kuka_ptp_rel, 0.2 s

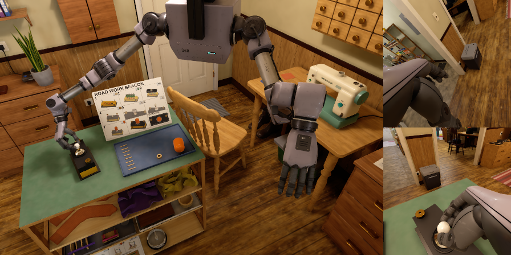R joints 22 48 36 93 -69 -38, 423 -584 141, -6 58 -82, 99 -6 -11, 19, tips 13 25 124, 21 59 126, 5 59 125, -12 43 55, -28 40 51. L joints 41 28 99 29 -102 4, 592 424 470, 0 0 -100, -100 0 0, 96, tips 15 12 123, 26 -105 124, 5 -106 125, -16 -106 122, -40 -102 103. Torso joints 735. Base. Camera 1105 357 1050, -71 -29 -65, -34 94 -5

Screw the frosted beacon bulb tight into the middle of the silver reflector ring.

R: PTP_REL {A1 -0.20, A2 0.03, A3 0.19, A4 0.10, A5 0.05, A6 0.08}
R: GRIP(4.5)
L: PTP_REL {A1 -0.07, A2 0.05, A3 0.08, A4 0.05, A5 -0.01, A6 0.04}
